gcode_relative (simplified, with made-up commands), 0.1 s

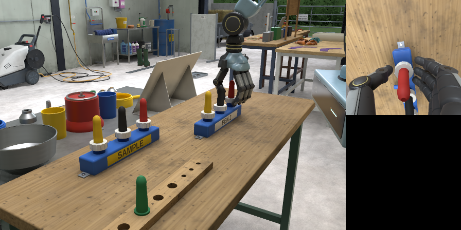R 405 -440 82, 0 0 -100, -85 52 0, 53, tips 0 -39 176, 30 36 178, 0 37 178, -30 37 178. Base. Camera 349 837 425, 21 -93 -31, -98 -22 0

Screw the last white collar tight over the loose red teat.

G91 G1 X0.0 Y0.0 Z0.0 A0.0 B0.0 C0.0 S50.1
M100 (thumb) 0.0 1.9 -0.1
M100 (index) 0.0 -2.5 0.1
M100 (middle) 0.0 -3.5 0.2
M100 (ring) 0.0 -3.3 -0.1
